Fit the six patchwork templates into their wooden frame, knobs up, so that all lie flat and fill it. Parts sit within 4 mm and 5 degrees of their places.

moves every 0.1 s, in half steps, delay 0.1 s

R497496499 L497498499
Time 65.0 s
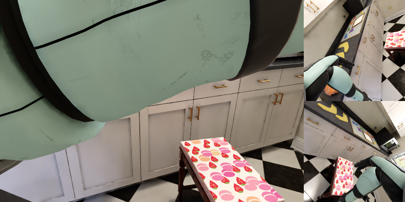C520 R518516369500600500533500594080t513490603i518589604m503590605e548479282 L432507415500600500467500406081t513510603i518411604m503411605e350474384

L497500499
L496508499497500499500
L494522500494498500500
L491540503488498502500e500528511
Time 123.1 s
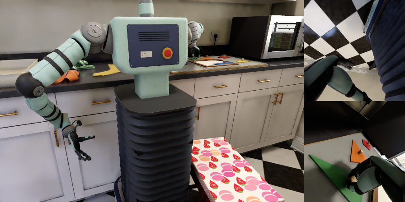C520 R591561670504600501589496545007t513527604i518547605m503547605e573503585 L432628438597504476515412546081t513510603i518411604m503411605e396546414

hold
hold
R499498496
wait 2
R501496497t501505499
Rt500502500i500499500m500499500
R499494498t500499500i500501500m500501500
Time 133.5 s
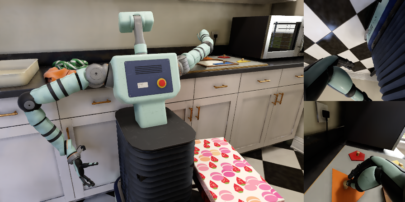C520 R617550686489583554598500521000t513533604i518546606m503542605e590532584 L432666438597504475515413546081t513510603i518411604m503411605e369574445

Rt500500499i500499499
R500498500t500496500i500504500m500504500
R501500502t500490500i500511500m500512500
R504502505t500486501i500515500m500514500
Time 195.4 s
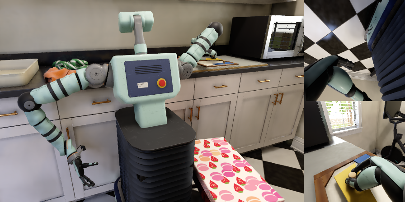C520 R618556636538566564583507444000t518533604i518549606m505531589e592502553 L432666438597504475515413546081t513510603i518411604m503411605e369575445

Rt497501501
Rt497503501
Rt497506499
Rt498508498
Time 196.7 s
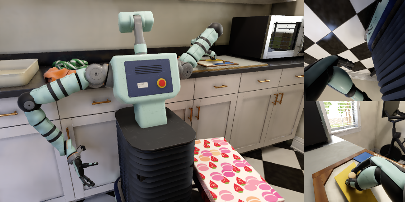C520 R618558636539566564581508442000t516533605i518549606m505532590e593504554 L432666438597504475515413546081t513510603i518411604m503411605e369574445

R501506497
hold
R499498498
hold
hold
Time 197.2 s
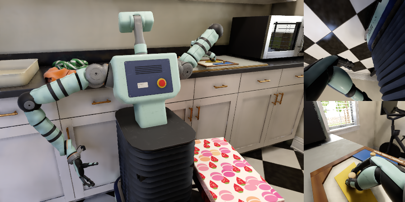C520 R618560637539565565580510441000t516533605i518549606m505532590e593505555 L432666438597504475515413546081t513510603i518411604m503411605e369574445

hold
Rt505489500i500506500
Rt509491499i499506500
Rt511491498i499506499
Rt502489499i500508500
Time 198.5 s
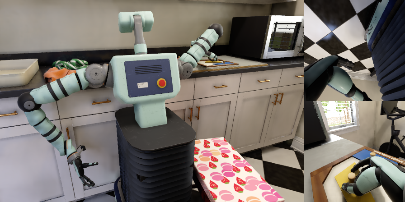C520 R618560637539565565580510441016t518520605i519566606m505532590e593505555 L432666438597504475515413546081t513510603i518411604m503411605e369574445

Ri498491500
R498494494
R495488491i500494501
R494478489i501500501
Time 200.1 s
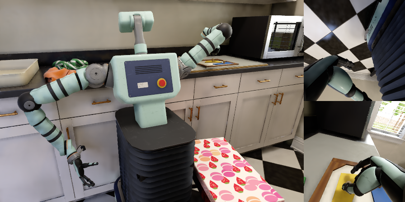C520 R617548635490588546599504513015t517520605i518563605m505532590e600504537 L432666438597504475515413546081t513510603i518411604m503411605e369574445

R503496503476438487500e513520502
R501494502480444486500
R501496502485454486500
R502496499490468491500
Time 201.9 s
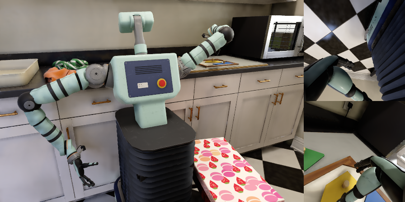C520 R617548635485597518577500564080t513490603i518588605m503584606e603509537 L432666438597504475515413546081t513510603i518411604m503411605e369575445

hold
R499498498 L500496500
Re506496504 L500490500e502492499
R502500499e510490503 L500484500e503486497
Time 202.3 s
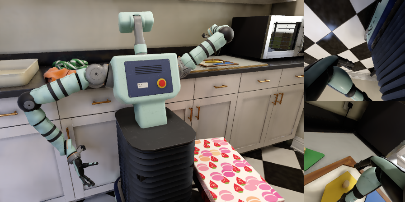C520 R617548635485597518577500564080t513489603i518587605m503589605e603509537 L432666438597504475515413546081t513510603i518411604m503411605e369574445

Re510482503 L499480498e503482497
Re510480505 L501476497e503478497
Re512478504 L500472500e504472494
Re514474504 L500468500503500501500e506468492
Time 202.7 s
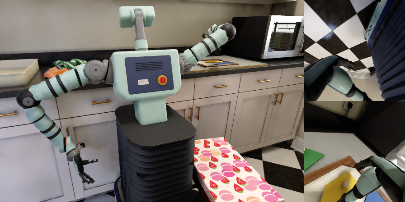C520 R617548635485597518577500564080t513489603i518587605m503589605e605505537 L432661438597504475515413546081t513510603i518411604m503411605e370570444

R499500498e515472506 L500464500e506466492
Re515470506 L499462498500500500500e507464491
Re513470508 L499460498e507464491
Re513472508 L501458497e506460492
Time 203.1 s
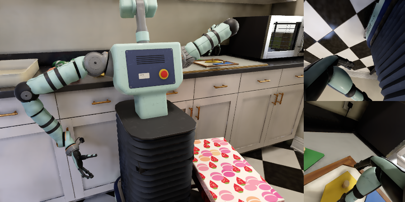C520 R617548635485597518577500564080t513489603i518587605m503589605e608499537 L432653438597504476515412545081t513510603i518411604m503411605e371562442

Re513474508 L502456499e506460492
Re511472507 L500456500e506460492
Re511474507 L499458498e504460492
R499496498e511476507 L499458498e504462494
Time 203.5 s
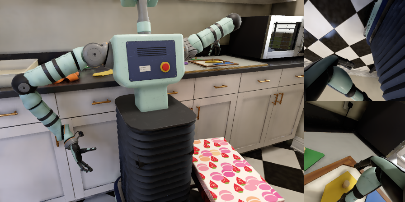C520 R617549635485597518577500564080t513489603i518587605m503589605e611492539 L432643438597504476516412546081t513510603i518411604m503411605e372553440

Re509476507 L501460497e506464494
Re509476507 L501462497e506466494
Re506480506 L499466498e505470496
R501496497e506484504 L499470498e505474496
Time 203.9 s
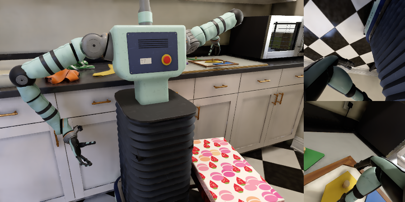C520 R617548635485597518577500564080t513489603i518587605m503589605e613487540 L432635438597504476515412546081t513510603i518411604m503411605e373544439

Re504486505 L500474500e503478497
R499494498e503488503 L500478500e502482499
Re503492501 L499484498e500488500
R499492498 L501488497497500499500e500492500
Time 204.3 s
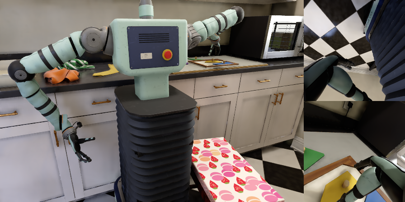C520 R617548635485597518577500564080t513489603i518587605m503589605e614484541 L432630438597504475515412546081t513510603i518411604m503411605e374539438

L501492497
hold
hold
hold
R501496497499492496500t500505501i500496500m500494500
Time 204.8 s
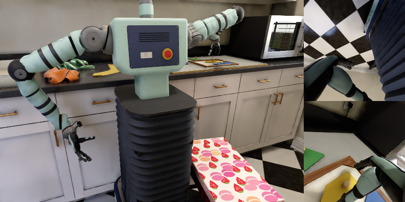C520 R617548635485597518577500564080t513489603i518587605m503589605e614483541 L432629438597503475515413547081t513510603i518411604m503411605e374538438

R501496497495482493500t500510501i500490500m500488500
R502498499492468488500t500512501i500491500m500487500
R501502504490456482500t500513500i500494498m500487500
R501508504491450480500t500512500i500492499m500488500
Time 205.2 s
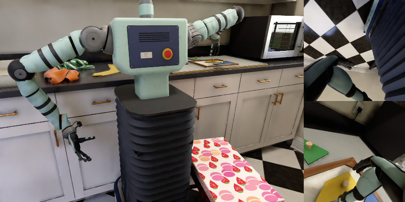C520 R617549636489599511563498578063t513500605i518576606m503577605e614483542 L432629438597503475515413547081t513510603i518411604m503411605e374538438

R503510501493450479500t500512500i500489500m500488500
R502508499497462484500t500503500i500494500m500496500
R502506499499478490500t500508500i500496500m500499500 L499498498
Rt500501500i500498500m500498500
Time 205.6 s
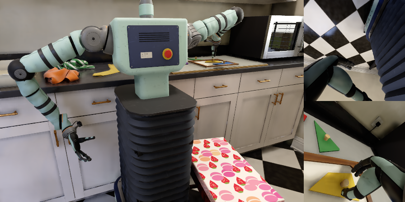C520 R618552636500600504535496594043t513511605i518567605m503566605e614484542 L432629438597503475515413547081t513510603i518411604m503411605e374538438

R499498498500498500500t500504500i500495500m500496500
Ri500498500m500499500
Rt500513498i500492499m500497499
Rt500501500i500498500m500498500
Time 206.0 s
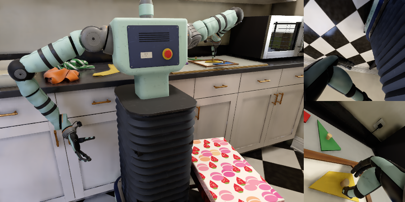C520 R618552636501600504533496594035t513515605i518563605m503564605e614485543 L432629438597503475515413547081t513510603i518411604m503411605e374538438

Rt500505499i500496499m500497500
Rt500496501i500502501m500500501
R499494498
hold
hold
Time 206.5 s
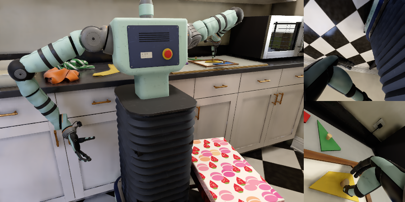C520 R618552636501600504533496594031t513518605i518562606m503562605e614484543 L432629438597503475515413547081t513510603i518411604m503411605e374538438

hold
R499514496t500506500i500493500m500495500
R499530496
R501528497t500506500i500493500m500494500
R502518499t500505500i500493500m500494500
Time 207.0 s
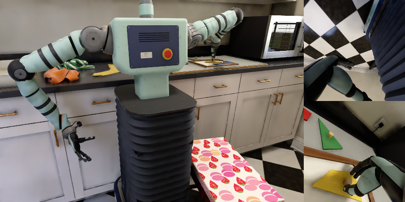C520 R618556636501600504533496594024t513521605i518557606m503558606e614486544 L432629438597503475515413547081t513510603i518411604m503411605e374538438

Rt500505500i500493500m500494500
Rt500505500i500492500m500494500
Rt500506499i500492499m500494499
Rt500501500i500497499m500494500
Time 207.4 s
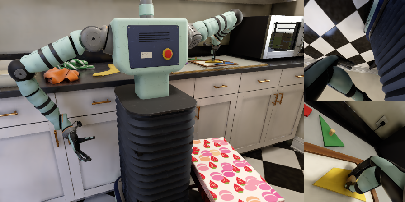C520 R618559636501600504533496594011t513526605i518550606m503551606e614487544 L432629438597503475515413547081t513510603i518411604m503411605e374538438

Rm500495500
Rm500495500
R499488498t500507498i499494498m500500499
R501476497t500509498
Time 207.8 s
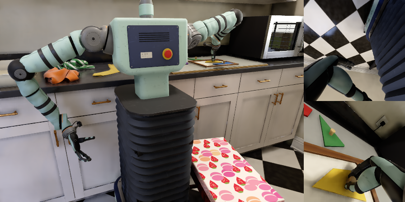C520 R618559636501600504533496594009t513525605i518548606m503546606e614487545 L432629438597503475515413547081t513510603i518411604m503411605e374538438

R503466497500502500500
R509458497500508500500m500499499
R523458498502522499500t501507498i500494498m500498499
R536466500502536499500
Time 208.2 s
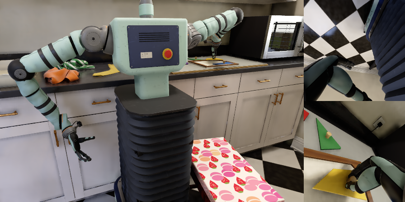C520 R619552636501600504535496593008t512527605i518547606m503548605e614485543 L432629438597503475515413547081t513510603i518411604m503411605e374538438

R547478501500550500500
R551488501500562500500i499493498m500497499
R540494501499568498500t502508498
R525496500499570498500
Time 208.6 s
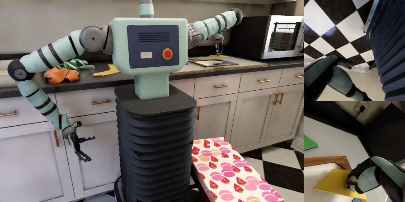C520 R629548637502600504567496574007t512527605i518547606m503547605e613486545 L432629438597503475515413547081t513510603i518411604m503411605e374538438

R512496498499572498500
R504496499499572498500e475530551
R501498497499572498500
R499496498499570498500
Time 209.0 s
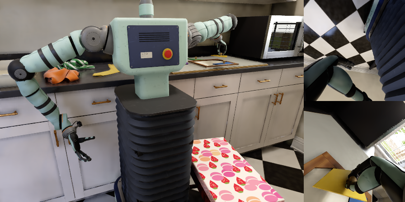C520 R633548637503600501596496529007t513527605i518547606m503547605e610493555 L432629438597504475515413547081t513510603i518411604m503411605e374538438

R499498498499564498500
R497502499499554498500
R497514499499538498500
R499526498499524498500
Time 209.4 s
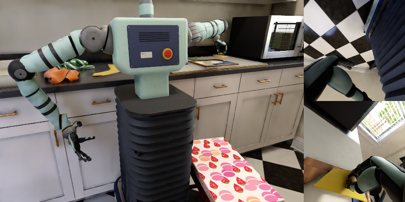C520 R633548637504600499598496481007t513527605i518547606m503546605e601499567 L432629438597503475515413547081t513510603i518411604m503411605e374538438

R499530498
R499526498
R499514496
hold
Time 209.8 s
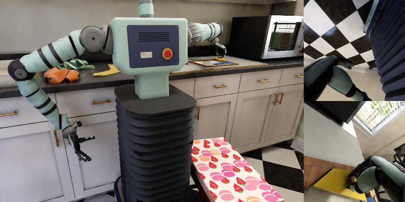C520 R633555637504600498596496471007t513527605i518547606m503546605e598503570 L432629438597503475515413547081t513510603i518411604m503411605e374538438

R501496497t500509498
hold
R499496498502502499500
R499498498
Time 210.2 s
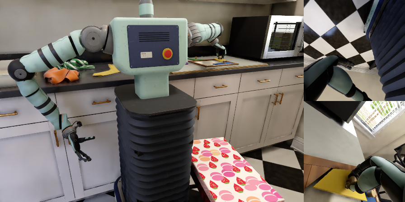C520 R633555637504600499596495471007t512527605i518547606m503547605e598503570 L432629438597503475515413547081t513510603i518411604m503411605e374538438

R504498499504502499500
R504500499
R501500497
R499502498
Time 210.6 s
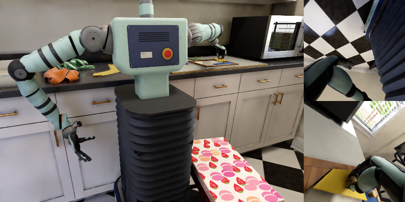C520 R633556637505600501595495469007t512527605i518547606m503547605e598504570 L432629438597503475515413547081t513510603i518411604m503411605e374538438

R499504498
R499504496
R501504496
R505502496
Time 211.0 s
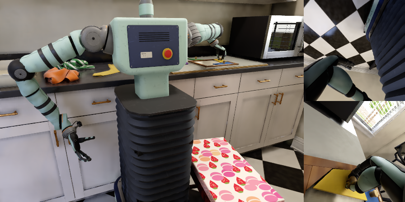C520 R633557637505600500595495469007t512527605i518547606m503547605e598504570 L432629438597503475515413547081t513510603i518411604m503411605e374538438

R507498495
R505498496
hold
R501500497
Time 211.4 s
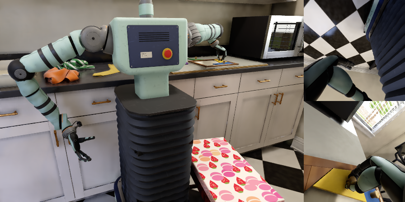C520 R634558637505600501595495469007t512526605i518546606m503546605e598505570 L432629438597503475515413547081t513510603i518411604m503411605e374538438

hold
R501500496
hold
hold
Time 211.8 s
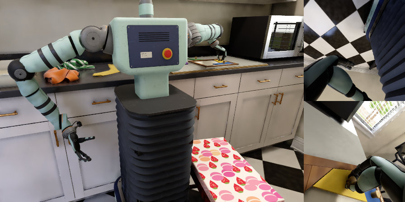C520 R634559637505600501595495469007t512526605i518546606m503546605e598505570 L432629438597503475515413547081t513510603i518411604m503411605e374538438

R501496497t500507498i500496499m500499500
Rt500502500i500498500m500499500
Rt500499500i500501500m500501500
R501494496t500499500
Rt500499500i500502500m500503500
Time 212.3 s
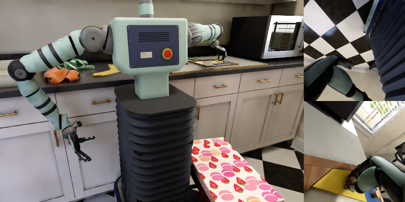C520 R634559637505600500595495469010t512524606i518547606m503546605e598505570 L432629438597503475515413547081t513510603i518411604m503411605e374538438

R499494498t500498500i500503500m500503500
R499494498t500496499i500507499m500506500
R499490498t500492499i500512499m500511500
R499476498i500512499m500512500
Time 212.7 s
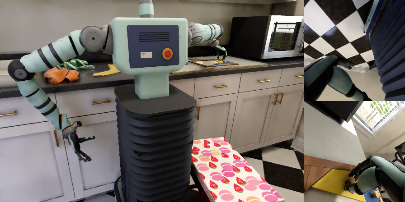C520 R634558637505600501595495469017t512521605i518552606m503551605e599505570 L432629438597503475515413547081t513510603i518411604m503411605e374538438

R499462498t500496499i500508500
R494462502500498500500t500499500i500503500
R486470507500492500500
R466478523500480500500m501500500e492484507
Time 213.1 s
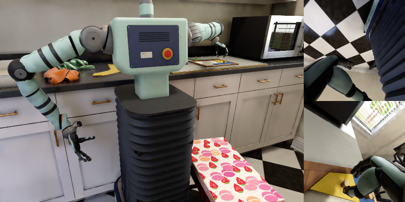C520 R633551638505600501596495471033t512516605i518562605m503562605e598502570 L432629438597503475515413547081t513510603i518411604m503411605e374538438

R446484540500468500500e484484514
R423490559500456500500t500501500e476496521
R407496573500446500500e467502526
R398502578500442500500e460508531
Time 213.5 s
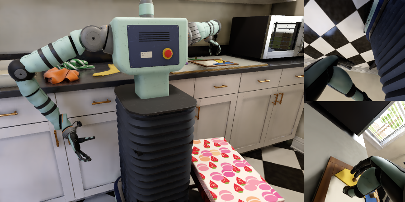C520 R619549648505600501600495499032t512517605i518562605m504562605e595499572 L432629438597503475515413547081t513510603i518411604m503411605e374538438

R400506577500442500500e455518535
R410512569500446500500
R423516559500454500500
R446516540500468500500
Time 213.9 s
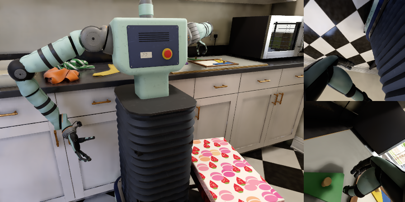C520 R598551665505600502592495540032t512517605i518562605m504562605e585502579 L432629438597503475515413547081t513510603i518411604m503411605e374538438

R468512524500482500500
R486506509503492501500
hold
hold
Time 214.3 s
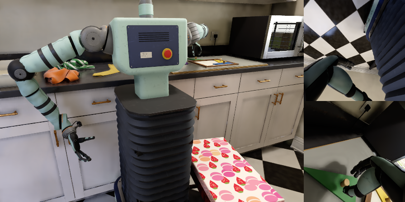C520 R592554670504600502586495551032t512517605i518562605m504562605e580505582 L432629438597503475515413547081t513510603i518411604m503411605e374538438

R501498497500500500500
hold
R501506497t500506500i500495500m500495500
R501522497
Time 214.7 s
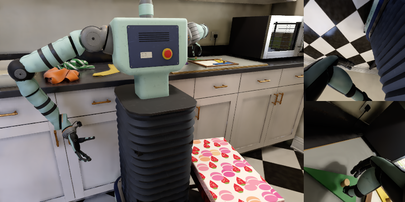C520 R592555670504600502586495551032t512517605i518562605m504562605e580505582 L432629438597503475515413547081t513510603i518411604m503411605e374538438

R501530497t500506500i500495500m500495500
R501524497t500505500i500495500m500495500
R501512497t500505500i500495500m500495500
Rt500505500i500495500m500495500
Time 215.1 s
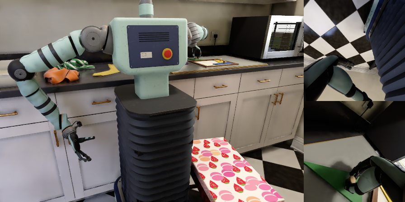C520 R592561670504600502586495551017t512525605i518555605m504555605e579508583 L432629438597503475515413547081t513510603i518411604m503411605e374538438

Rt500506500i500495500m500495500
Rt500506500i500495500m500495500
Rt500501500i500499500m500495500
Rt500500499m500495500
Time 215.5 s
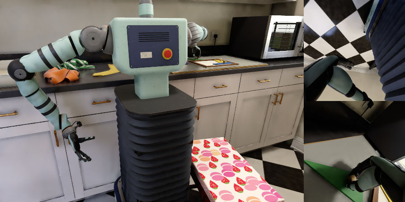C520 R592561670504600502586495551009t512528606i518551606m504549605e579508583 L432629438597503475515413547081t513510603i518411604m503411605e374538438

R499492498t501507498i500495499m500499499
R499482498t501511497i500494498
R502468495500498500500t500510498
R505456490500496500500t500508498
